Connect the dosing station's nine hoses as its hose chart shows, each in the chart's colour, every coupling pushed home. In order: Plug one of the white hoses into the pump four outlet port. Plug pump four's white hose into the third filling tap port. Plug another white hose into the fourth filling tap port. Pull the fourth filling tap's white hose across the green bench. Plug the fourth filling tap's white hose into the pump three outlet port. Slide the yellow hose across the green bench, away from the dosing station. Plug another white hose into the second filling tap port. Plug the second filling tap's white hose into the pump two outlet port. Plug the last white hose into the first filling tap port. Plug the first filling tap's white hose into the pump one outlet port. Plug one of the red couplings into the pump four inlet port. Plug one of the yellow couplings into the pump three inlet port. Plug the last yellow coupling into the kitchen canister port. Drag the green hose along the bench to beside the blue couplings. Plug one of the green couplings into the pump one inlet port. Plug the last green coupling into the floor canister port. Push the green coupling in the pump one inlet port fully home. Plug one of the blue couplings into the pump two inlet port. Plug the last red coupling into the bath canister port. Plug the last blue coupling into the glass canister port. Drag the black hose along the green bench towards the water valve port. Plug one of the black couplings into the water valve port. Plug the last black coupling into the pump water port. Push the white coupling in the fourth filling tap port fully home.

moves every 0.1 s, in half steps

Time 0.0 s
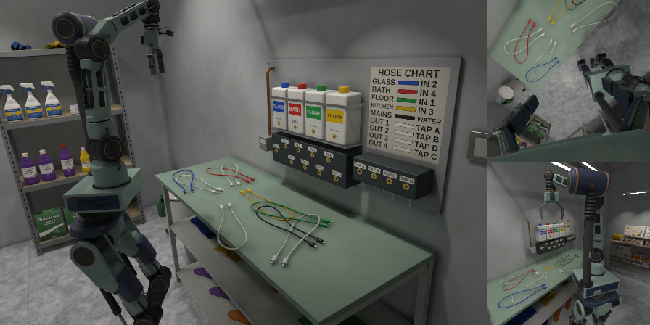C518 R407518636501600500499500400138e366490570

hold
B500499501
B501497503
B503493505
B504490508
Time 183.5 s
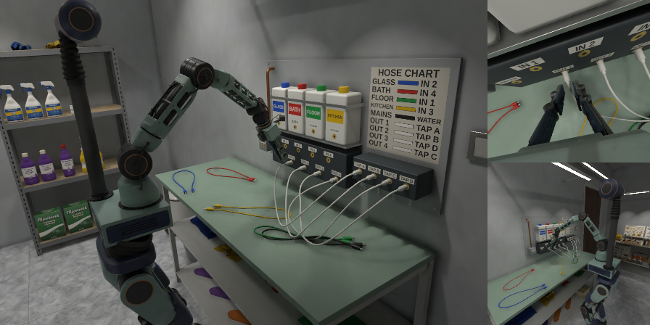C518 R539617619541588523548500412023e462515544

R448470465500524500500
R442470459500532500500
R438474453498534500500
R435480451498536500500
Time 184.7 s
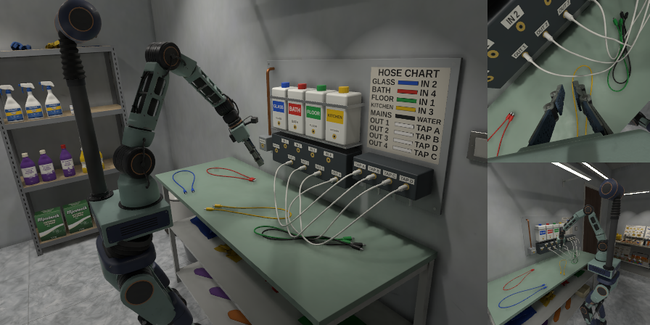C518 R513614599548588500499500400023e435500545

hold
hold
B500501500
B500505500
B500509500
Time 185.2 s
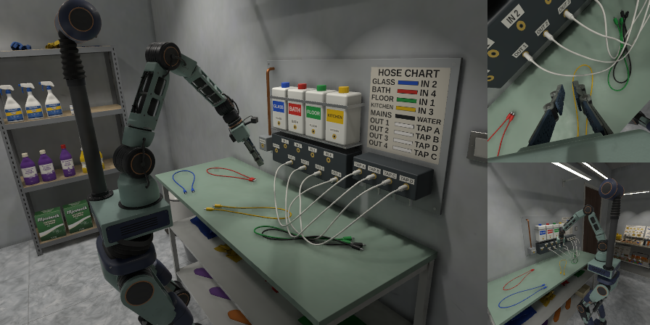C518 R513614600548588500498501400023e435500545

B500512500
B500516500
B500519500
B500522500
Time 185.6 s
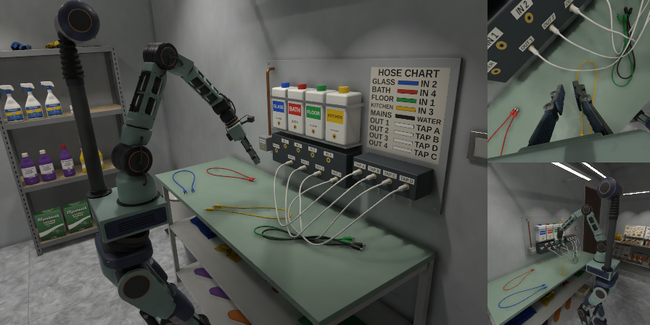C518 R509614606548588500498500400023e432500551

B500525500
B500528500
B500530500
B501532501
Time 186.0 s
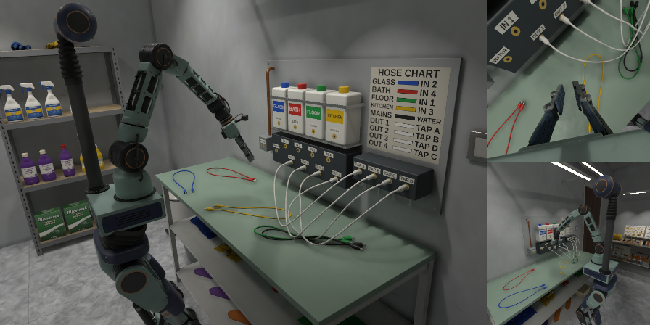C518 R502614617548588500498500400023e425500561

B501534501
B500535500
B500537500
B500538500
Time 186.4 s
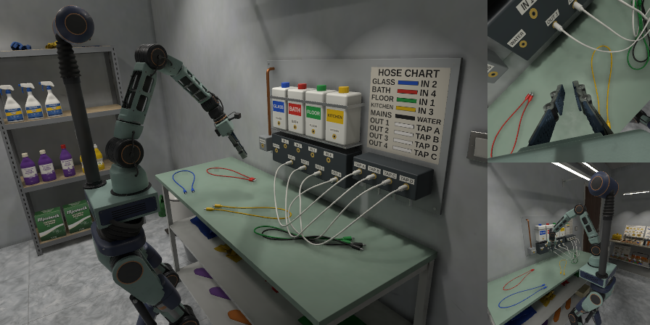C518 R494614631548588500499501400023e417500575

B500539500
B500538500
B500538500
B500537500
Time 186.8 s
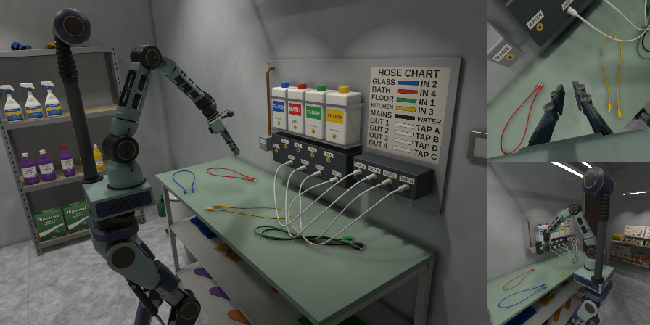C518 R485614645548588500499500400023e409500589

B501537500
B501536501
B500534501
B500532500
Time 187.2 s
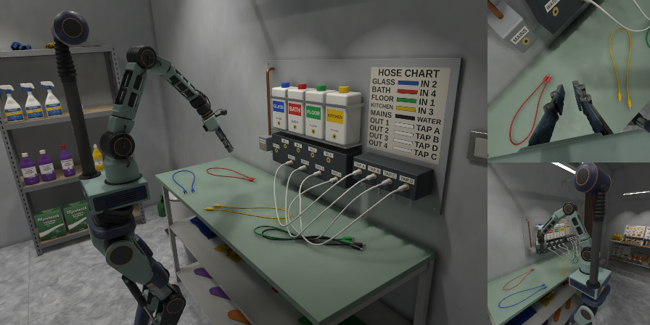C518 R477614659548588500499500400023e400500603

B500531500
B500528500
B500525500
B500523500
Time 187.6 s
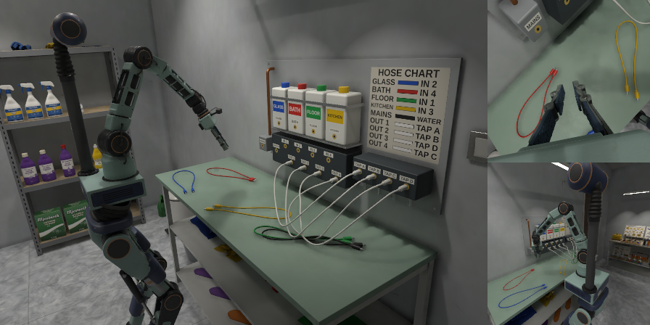C518 R471614669548588500499500400023e394500613

B500520500
B500516500
B500512500
B500509500
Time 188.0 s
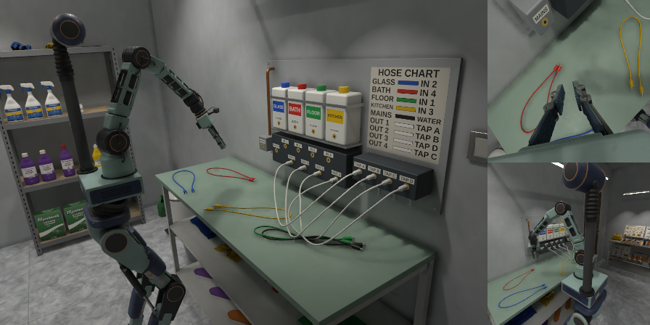C518 R468614675548588500499500400023e390500620

B500506500
hold
hold
hold
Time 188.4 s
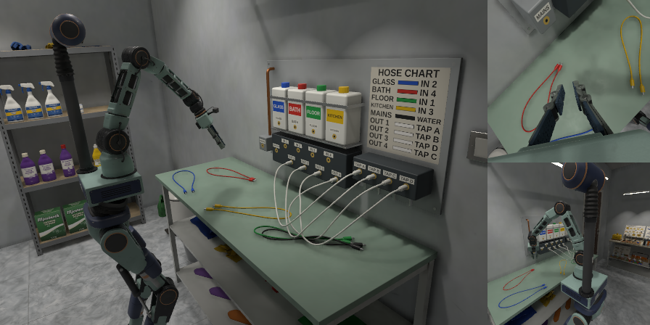C518 R467614676548588500499500400023e389500621

R514522499500510500500
R528546503500522498500
R541560510498530498500
R551562515500534500500
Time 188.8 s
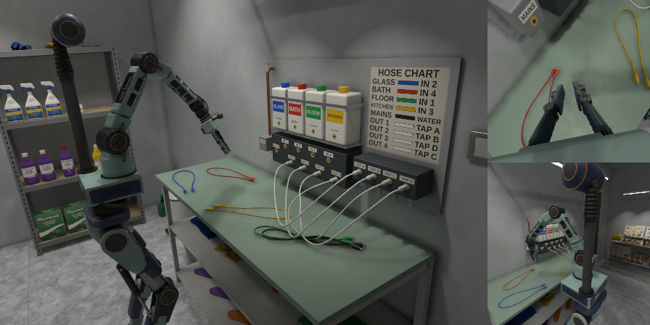C518 R473622676548587492484500401023e395506629

R555562519500536500500
R559560521500536498500
R557558525500534498500
R557558527500534498500
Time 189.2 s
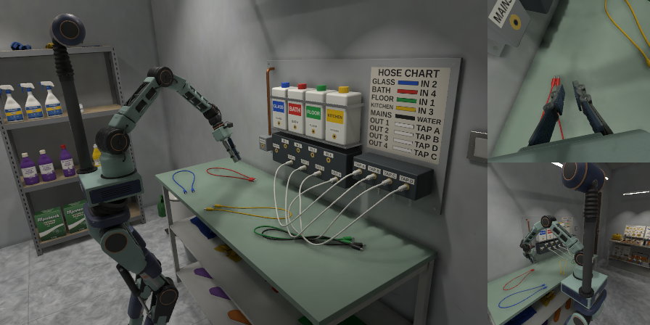C518 R487637682543587477455499411023e407522643

R557558527500534498500
R555558525500534498500
R549554520500530498500
R539548516502524498500
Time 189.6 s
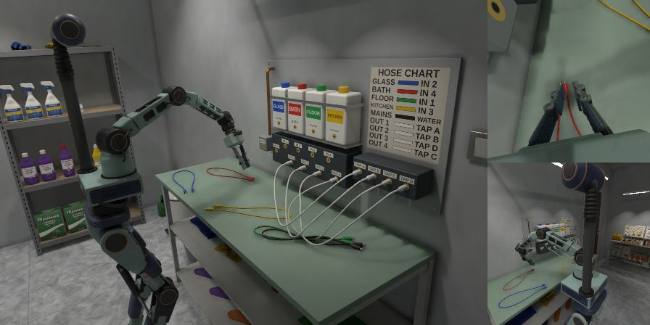C518 R498649687537587467434499425023e417545653

R527542511502514498500
R518534507
R510520503500500498500
hold
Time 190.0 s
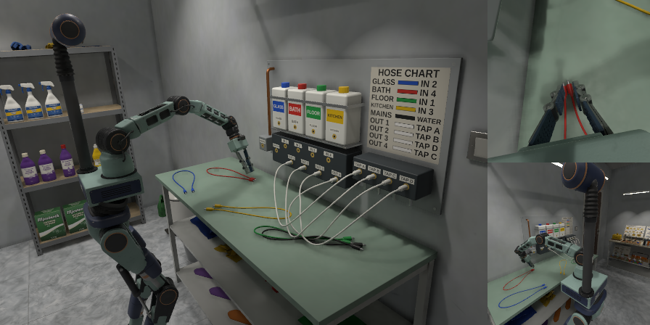C518 R501655688536587465431499427023e420557656

R500500500502500498500
hold
hold
R513512483500498500500
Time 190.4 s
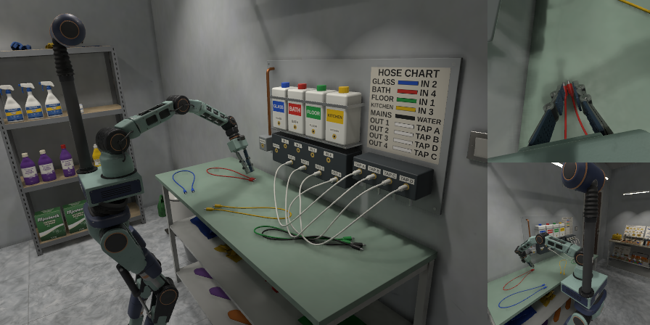C518 R502655688537587466431500427023e420556655

R526526467
R526540465500498500500
R517542477
R509538490
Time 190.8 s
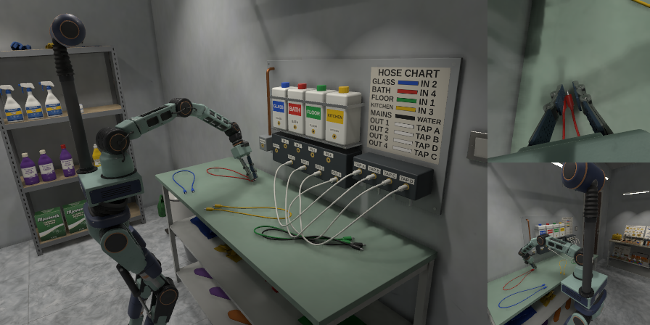C518 R506662681537587466432500427023e423560653

R504530496
R498518498
R492508496e504494494
R488508491
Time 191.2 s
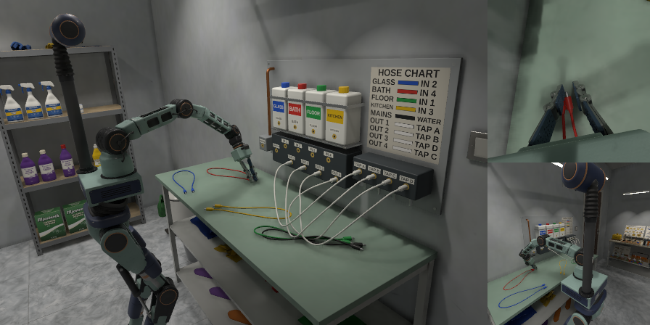C518 R506666680538586466432501427023e424561653

R485506487
R487502489
R490494491
R496480494
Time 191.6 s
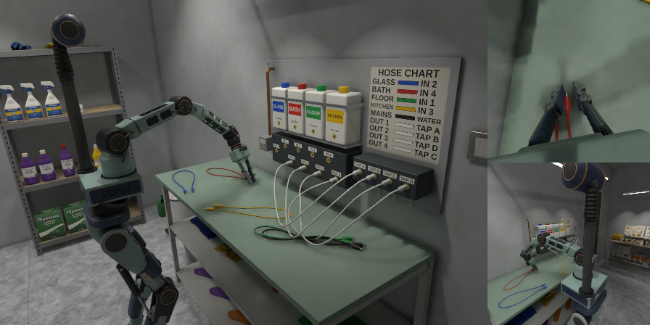C518 R504666678537587466432501426023e423557653

R498462502
R489452519
R482452537
R484466535
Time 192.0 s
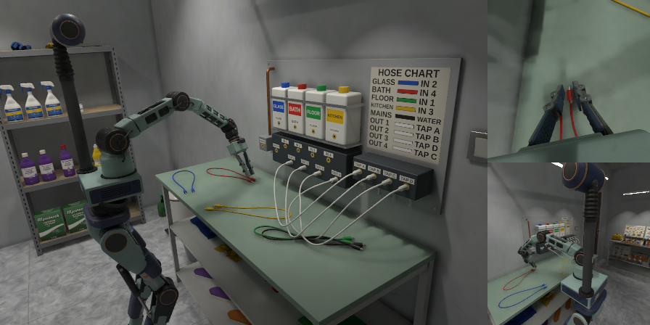C518 R501656683537587467432501426023e421552653

R489480523
R495492510
R498496504
hold
hold
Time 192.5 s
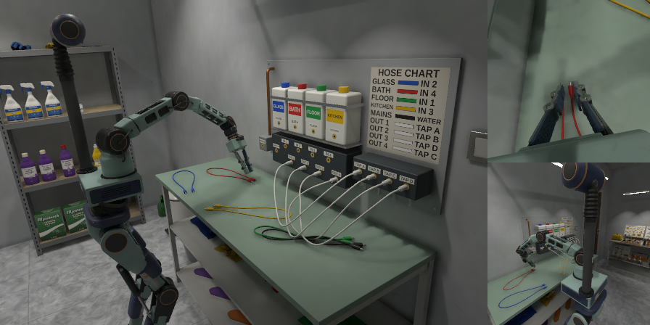C518 R500654685537587466432500427023e419552654

R498512500498510502500
R498526498498518502500
R498540498500518500500
R498542498500516500500
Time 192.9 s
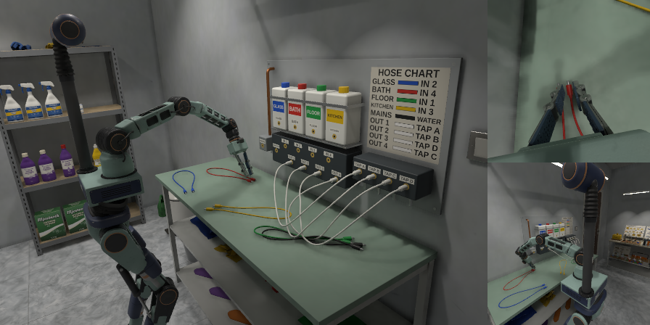C518 R500659685533587462425499434023e421559655

R498536500
R500532500
R500516500
R500506500
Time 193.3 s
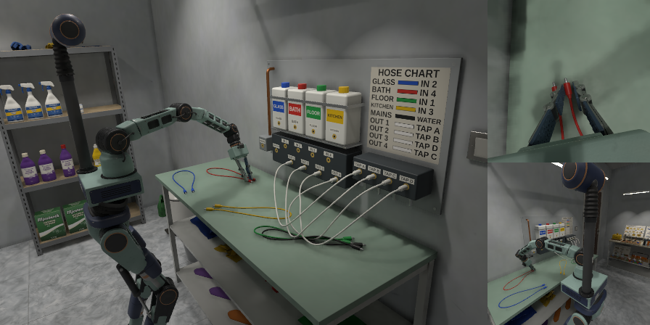C518 R499666685531587461423499437023e422566657

hold
R500500500500500500492
hold
hold
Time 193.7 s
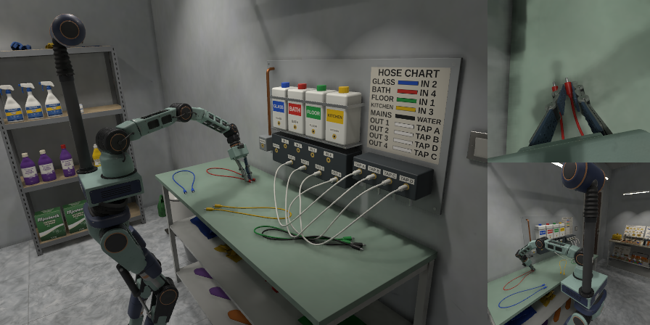C518 R499666685531587461423499437016e422566657

hold
R500502500
R500512500
R500522500
R500522500
